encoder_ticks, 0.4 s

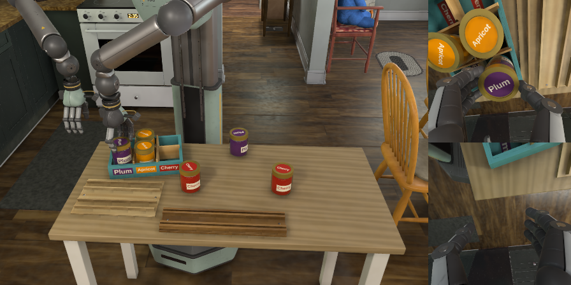R joints 79 54 -112 116 -63 -20 133, 396 -268 937, 1 0 -100, 97 25 1, 91, tips 0 -55 145, 23 54 146, 0 53 147, -23 54 147. L joints 84 -5 -120 80 -61 1 -1, 454 -59 928, -4 1 -100, 100 5 -4, 64, tips 0 40 145, 23 -35 146, 0 -42 147, -23 -36 147. Torso joints 915. Base. Camera 1441 691 1703, -78 -31 -55, -36 93 -2
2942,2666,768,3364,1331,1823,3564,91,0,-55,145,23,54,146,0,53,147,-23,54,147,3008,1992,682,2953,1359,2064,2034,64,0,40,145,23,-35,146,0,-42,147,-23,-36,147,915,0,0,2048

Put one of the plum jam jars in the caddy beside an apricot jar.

2942,2666,768,3365,1332,1822,3565,92,0,-55,145,23,54,146,0,53,147,-23,54,147,2978,1981,664,2917,1379,2054,2016,49,0,11,137,23,-21,143,0,-23,144,-23,-21,144,916,0,0,2048
